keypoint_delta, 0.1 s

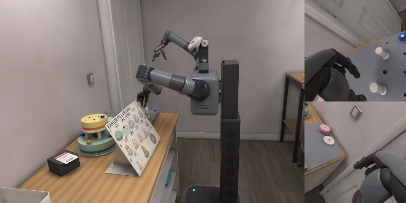R 43 236 2082, 1 100 0, -98 1 -18, 71, tips 17 -13 122, 29 104 124, 6 43 75, -13 40 66. L -114 531 1689, -22 97 -7, 49 5 -87, 21, tips 17 -21 123, 26 -72 125, 6 -44 75, -13 -40 66. Base. Camera 671, -2 29 96, 100 8 0

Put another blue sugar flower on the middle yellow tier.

R500500500496500499505500501t500501500i501501500m500500500r500500500 L531514550502502500501500510t500500500i500501500m500500500r500500500 B500500500
